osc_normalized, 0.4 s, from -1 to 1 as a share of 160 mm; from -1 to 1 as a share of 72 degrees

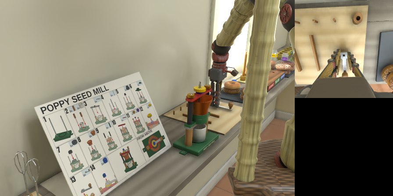R 724 122 35, 0 0 -100, 82 -58 0, 23. Base. Camera -594 388 564, 93 5 -36, 5 -100 -1

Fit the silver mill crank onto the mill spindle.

[-0.339, 0.147, 0.351, 0.001, 0.003, 0.201, 0.79, 0.000, 0.000, 0.000]
